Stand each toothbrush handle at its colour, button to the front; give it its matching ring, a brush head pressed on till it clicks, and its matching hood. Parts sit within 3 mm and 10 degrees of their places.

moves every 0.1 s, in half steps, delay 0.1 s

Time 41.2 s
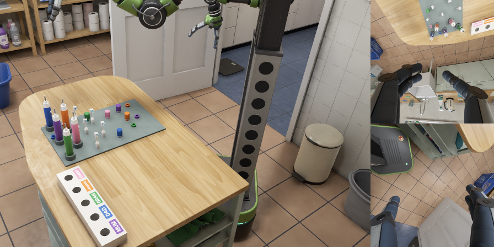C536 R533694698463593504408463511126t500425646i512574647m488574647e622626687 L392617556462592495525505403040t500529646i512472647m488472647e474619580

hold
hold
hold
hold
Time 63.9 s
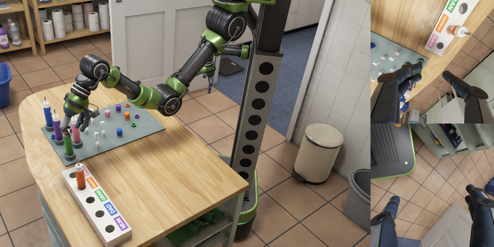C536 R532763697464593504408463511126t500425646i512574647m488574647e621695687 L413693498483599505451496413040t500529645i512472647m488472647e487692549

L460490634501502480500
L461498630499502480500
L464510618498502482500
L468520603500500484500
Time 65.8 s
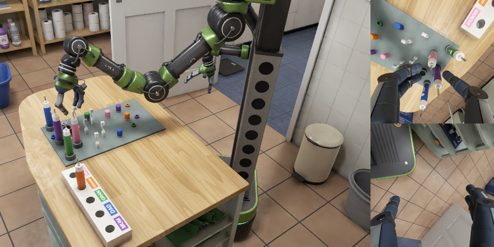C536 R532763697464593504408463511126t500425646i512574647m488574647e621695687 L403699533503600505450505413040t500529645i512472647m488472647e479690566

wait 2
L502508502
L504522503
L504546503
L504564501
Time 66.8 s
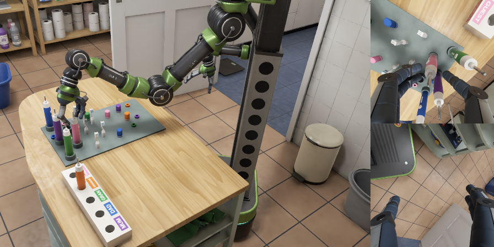C536 R532763697464593504408463511126t500425646i512574647m488574647e621695687 L403714533503600505450505413038t500528645i512473646m488473647e484696567

L502522500t500494499i500505499m500505499
L502512500t500501500i500500501m500500501
L502504502i500499500m500499500
Lt500502501
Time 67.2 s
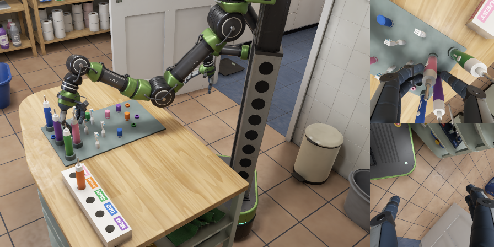C536 R532763697464593504408463511126t500425646i512574647m488574647e621695687 L403717533503600505450505413034t500526645i512475647m488475647e485697567

Li500499500
Lt500496500i500505500m500505500
Lt500495500i500505500m500505500
Lt500495500i500505500m500505500
Lt500495500i500505500m500505500
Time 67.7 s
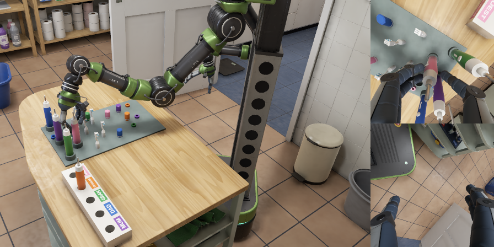C536 R532763697464593504408463511126t500425646i512574647m488574647e621695687 L403717533503600505450505413027t500522645i512479646m488479647e485697567

Lt500495500i500505500m500505500
L502498500t500495500i500505500m500505500
Lt500501500i500500501m500502500
Lt500494497i500504498m500505498
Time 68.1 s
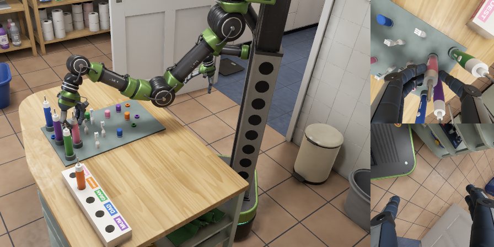C536 R532763697464593504408463511126t500425646i512574647m488574647e621695687 L403717533503600505450505413021t500519646i512481647m488482647e485697567

Lt500487495i500510496m500509496
hold
Lt500489496m500508497
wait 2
L502484500
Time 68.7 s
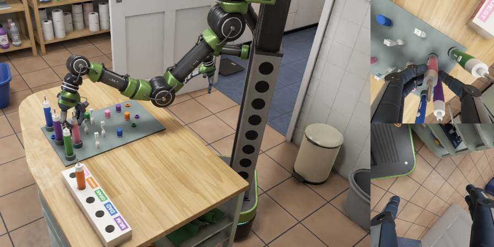C536 R532763697464593504408463511126t500425646i512574647m488574647e621695687 L403717533503600505450505413018t500518645i512482646m488483646e485697567

L504468501
L506444497
L511428489500498500500
L529422463500494500500t500489496i500510497m500509497
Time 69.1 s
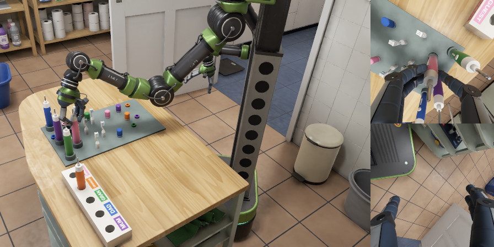C536 R532763697464593504408463511126t500425646i512574647m488574647e621695687 L403710532503600505451505413018t500518645i512482646m488483646e483695566

L547426436500488500500t500487495i500511496m500510496
L556440409500484500500t500485494i500512495m500512496
L557452393500482500500i500513495
L546464381500480500500t500485494
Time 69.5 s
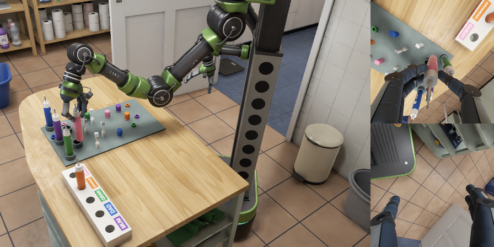C536 R532763697464593504408463511126t500425646i512574647m488574647e621695687 L411700519502600505457505410018t500518645i512483646m488483646e483692559

L533474373498480500500
L515488371498480500500
L501498373498480500500
L489512386500482500500
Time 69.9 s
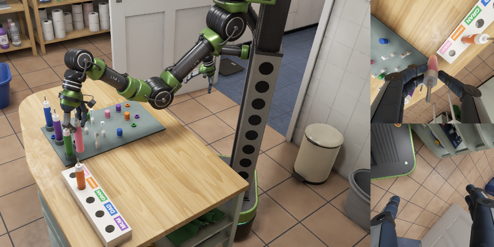C536 R532763697464593504408463511126t500425646i512574647m488574647e621695687 L414697495502600505470505405018t500518645i512483646m488483646e482686548

L485522403500486502500
L484532435498490502500
L491534464498494502500
L496526487
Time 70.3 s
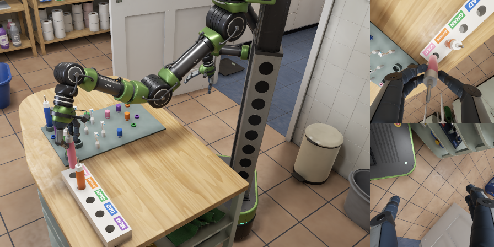C536 R532763697464593504408463511126t500425646i512574647m488574647e621695687 L412702484501600505475505403018t500518645i512483646m488483646e481681542

L501516496
hold
hold
hold
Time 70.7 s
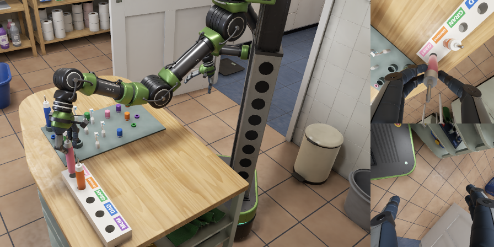C536 R532763697464593504408463511126t500425646i512574647m488574647e621695687 L412705483501600505476505403018t500518645i512483646m488483646e481681542

hold
hold
L501496504
hold
L501496504
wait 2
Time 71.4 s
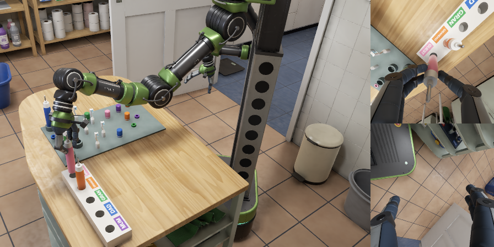C536 R532763697464593504408463511126t500425646i512574647m488574647e621695687 L411704483501600505476505403018t500518645i512483646m488483646e481681542

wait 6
L504498501
L506500499500500498500
L506504499
L504508501
L502510500
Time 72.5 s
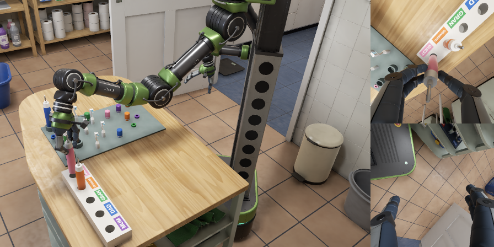C536 R532763697464593504408463511126t500425646i512574647m488574647e621695687 L412706483502600505476505403018t500518645i512483646m488483646e481681542

L502512502
L502512502
L502512502
L502512502
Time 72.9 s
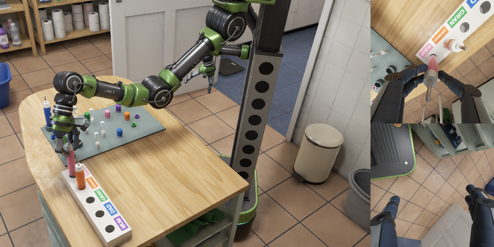C536 R532763697464593504408463511126t500425646i512574647m488574647e621695687 L412708483502600505476505403018t500518645i512483646m488483646e482682543

L504510503
L504512503
L504512501
L502512500
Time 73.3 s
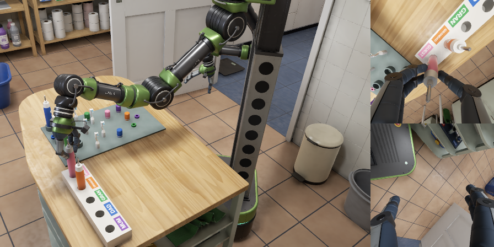C536 R532763697464593504408463511126t500425646i512574647m488574647e621695687 L412711483502600505476505403018t500518645i512483646m488483646e483683543

L502510500
L502510502
L502510502
L502512502
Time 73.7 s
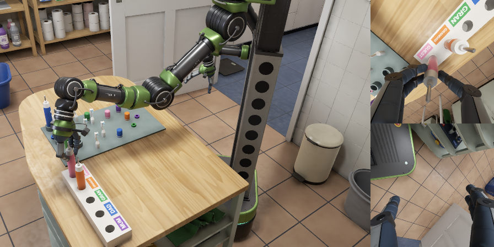C536 R532763697464593504408463511126t500425646i512574647m488574647e621695687 L412713483502600505476505403018t500518645i512483646m488483646e483684543

L502512502
L502512502
L504510503
L504510503
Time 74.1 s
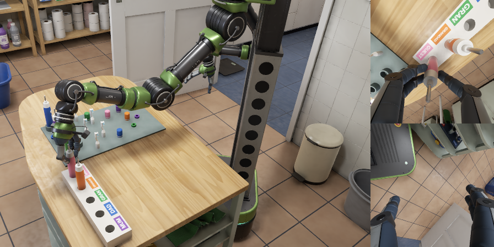C536 R532763697464593504408463511126t500425646i512574647m488574647e621695687 L412716483502600505476505403018t500518645i512483646m488483646e483685544

L504508503
L502504500
hold
L502498500
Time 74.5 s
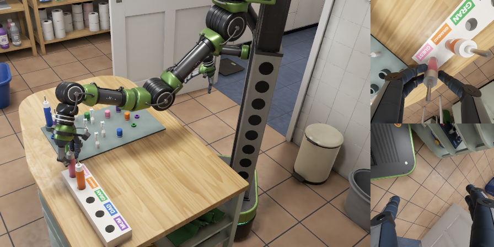C536 R532763697464593504408463511126t500425646i512574647m488574647e621695687 L412717483502600505476505403018t500518645i512483646m488483646e484685544

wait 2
Lt500492498i500508498m500507498
Lt500499500i500501500m500501500
L502498502t500501500i500499500m500499500
Lt500502500i500497500m500497500
Lt500503500i500496500m500496500
Lt500503500
Lm500497500
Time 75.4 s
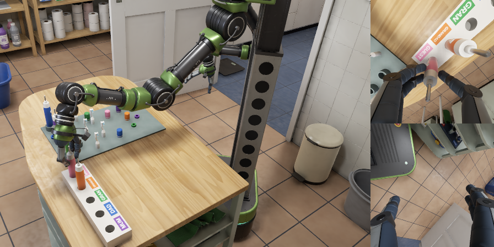C536 R532763697464593504408463511126t500425646i512574647m488574647e621695687 L412717483502600505476505403025t500521645i512479647m488479647e484685544

Lt500502500i500498500m500498500
Lt500502500m500498500
Lt500502500
Lt500506500i500495500m500495500
hold
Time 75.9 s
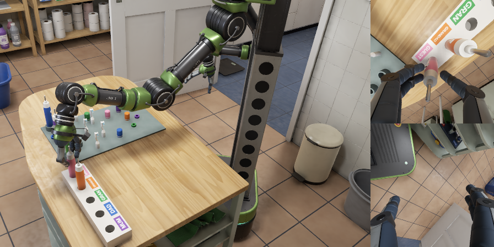C536 R532763697464593504408463511126t500425646i512574647m488574647e621695687 L412717483502600505476505403035t500527645i512474647m488474647e484685544

L502496502
hold
L502490502
L504480503
L499462504
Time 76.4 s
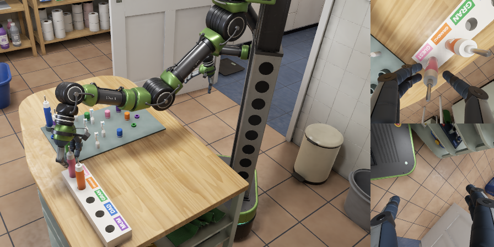C536 R532763697464593504408463511126t500425646i512574647m488574647e621695687 L412717483502600505476505403040t500529645i512472647m488472647e484685544

L495442507500498500500
L479428519500494500500
L456424541500488500500
L435430564500482500500
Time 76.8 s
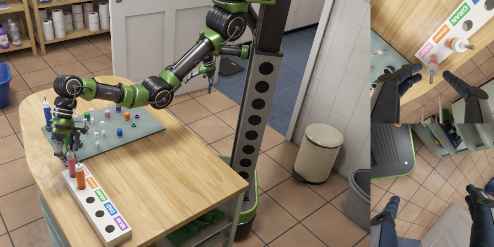C536 R532763697464593504408463511126t500425646i512574647m488574647e621695687 L410708484502600505477505403040t500529645i512472647m488472647e480680543

L425438581500478500500
L423446593500474502500
L430454602500474502500
L437462609500472502500
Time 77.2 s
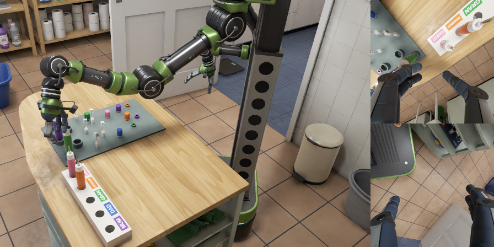C536 R532763697464593504408463511126t500425646i512574647m488574647e621695687 L396697500501600505492505400040t500529645i512472647m488472647e470671549

L446468616500472500500
L456476621500472500500
L465484625500472500500
L476496620500474500500
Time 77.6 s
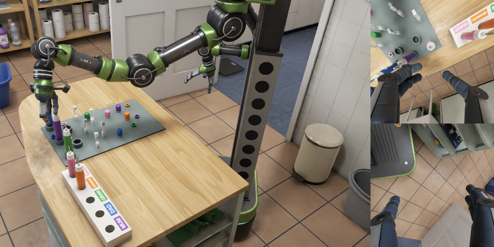C536 R532763697464593504408463511126t500425646i512574647m488574647e621695687 L388693517500600505507505400040t500529645i512472647m488472647e463666559

L486508605500478500500
L493518584500484500500
L499526554500490500500
L500524530502494500500
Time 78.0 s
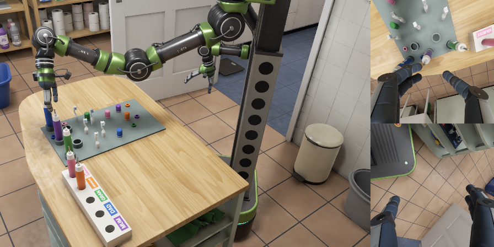C536 R532763697464593504408463511126t500425646i512574647m488574647e621695687 L385695534499600505519505402040t500529645i512472647m488472647e462667567

L502518512
L503510504
L504504503
hold
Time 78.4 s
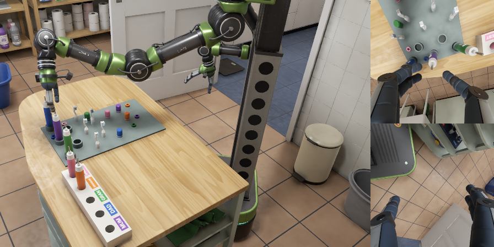C536 R532763697464593504408463511126t500425646i512574647m488574647e621695687 L385698536499600505521505402040t500529645i512472647m488472647e462668568

hold
L502510500
L502524500
L502548500
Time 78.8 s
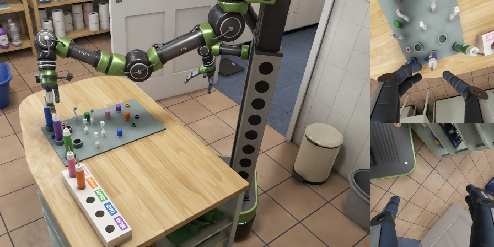C536 R532763697464593504408463511126t500425646i512574647m488574647e621695687 L385700536499600505521506402040t500529645i512472647m488472647e463669568

L502564500
L502572500
L504570501t500498500i500502500m500502500
L502554500t500496499i500504499m500504499
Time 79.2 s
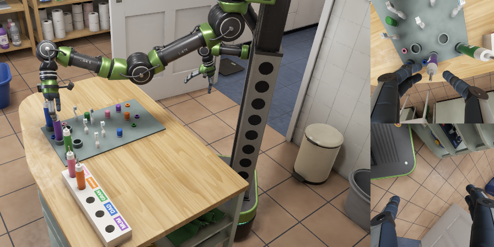C536 R532763697464593504408463511126t500425646i512574647m488574647e621695687 L385713536499600506521506402039t500528645i512473647m488473647e464673568

L502538500t500498500i500502500m500502500
L502522500t500495499i500505499m500505499
L504512501t500500501i500499500m500499500
Li500499500
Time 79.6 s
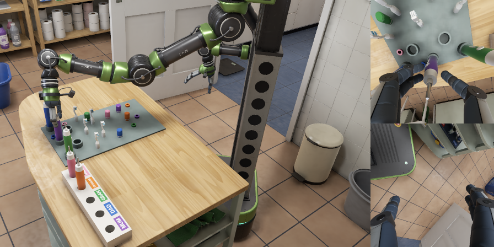C536 R532763697464593504408463511126t500425646i512574647m488574647e621695687 L385717536499600506521506402033t500525645i512475646m488476646e465674568

Lt500502501
hold
Lt500495500i500504501m500504501
L502498502
Lt500494500i500505500m500505500
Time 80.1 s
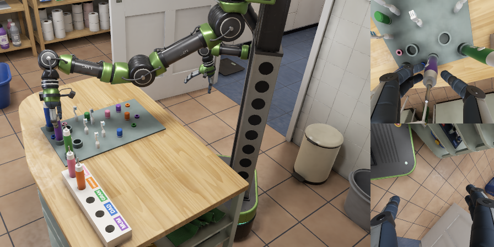C536 R532763697464593504408463511126t500425646i512574647m488574647e621695687 L385717536499600505521506402029t500523646i512477647m488477647e465674568

Lt500495500i500506500m500506500
Lt500495500i500506500m500506500
Lt500495500i500506500m500505500
Lt500496499i500503499m500503499
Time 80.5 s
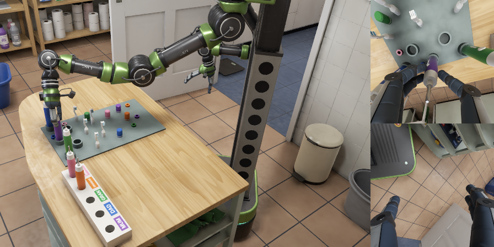C536 R532763697464593504408463511126t500425646i512574647m488574647e621695687 L385717536499600505521506402019t500518646i512482647m488482647e465674568

L502498500t500490496i500507497m500507497
Lt500484493i500512495m500512495
Lt500483492i500514495m500513495
Lt500483493i500515495m500514495
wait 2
L502484500
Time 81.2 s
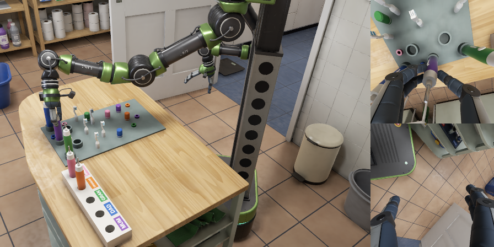C536 R532763697464593504408463511126t500425646i512574647m488574647e621695687 L385717536499600506521506402018t500517645i512482647m488482647e465674568

L502468500
L502450498
L504442488
L507440461498504500500
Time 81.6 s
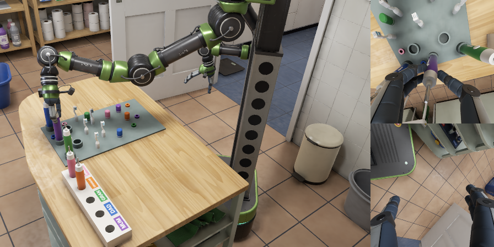C536 R532763697464593504408463511126t500425646i512574647m488574647e621695687 L385711536499600506521506402018t500517645i512482647m488482647e465673568

L510446427498506500500
L516454397500510500500
L520464380500510500500
L527470370500512500500
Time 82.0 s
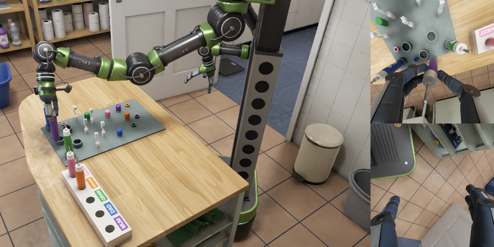C536 R532763697464593504408463511126t500425646i512574647m488574647e621695687 L387703521499600505516505401018t500517645i512482647m488482647e464668560

L531472369500512502500
L537478372500512502500
L543478373500512502500
L549482375500512500500
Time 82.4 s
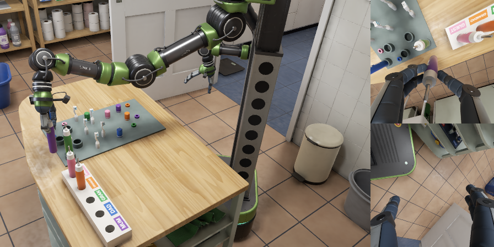C536 R532763697464593504408463511126t500425646i512574647m488574647e621695687 L392700499499600506509506401018t500517645i512482647m488482647e467665548

L555484376498512500500
L560484379498512500500
L566486382498512500500
L572488384500512500500
